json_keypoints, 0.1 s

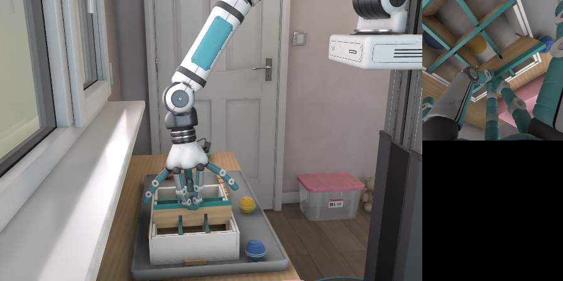R 576 309 856, -13 14 -98, -13 98 15, 1, tips 0 -10 146, 110 -36 130, 4 5 150, -6 6 147, -112 -36 129. Base. Camera 512 1178 1256, 2 -96 -27, -100 -2 -1
{"arm": {"points": [591.4, 292.1, 973.4, 577.7, 298.7, 853.9, 575.0, 318.9, 857.1], "thumb": [0.0, -9.5, 145.9], "index": [110.4, -35.6, 130.1], "middle": [3.8, 5.4, 149.7], "ring": [-6.4, 6.1, 147.1], "little": [-111.9, -36.3, 129.0]}, "base": [0.0, 0.0, 0.000]}

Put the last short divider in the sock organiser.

{"arm": {"points": [591.1, 292.3, 961.2, 579.2, 286.2, 839.7, 573.1, 331.6, 846.9], "thumb": [-1.0, 16.6, 126.7], "index": [111.6, -35.9, 129.0], "middle": [-17.0, -26.5, 118.8], "ring": [9.7, -11.9, 130.1], "little": [-111.4, -36.1, 128.7]}, "base": [-0.1, 0.0, 0.000]}
